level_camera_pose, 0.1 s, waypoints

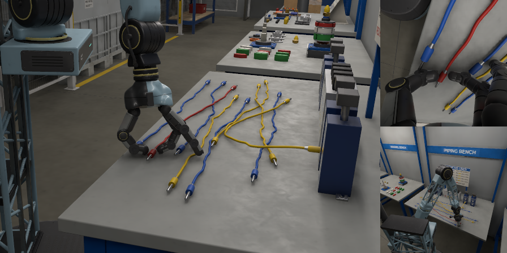R -73 446 1073, 11 98 -17, 98 -8 18, 19, tips 0 -22 158, 30 109 168, 0 20 161, -30 106 171. Base. Camera 1293, 1 33 94, 100 -4 0
R482612518511598483598492518019t500500500i500500500m500500500r500500500 B500500500

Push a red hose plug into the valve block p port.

R482612518511598483598492518012t500504500i500516489m500495499r500518486
